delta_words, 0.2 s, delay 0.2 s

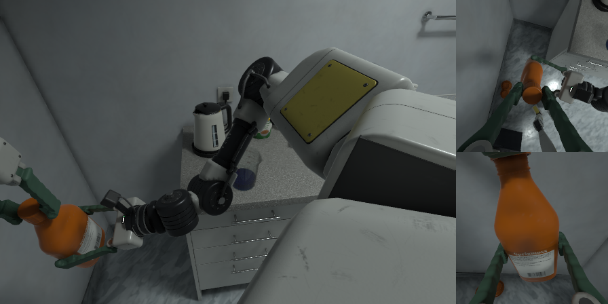R -345 439 287, -96 27 -4, -13 -30 94, 98. L -331 298 243, -8 95 30, 97 1 23, 37. Camera 629, 0 59 81, 100 0 0

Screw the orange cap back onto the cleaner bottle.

R up 1 near 1 tipaway 0 close 14 L down 8 cw 4 tipleft 1 close 13
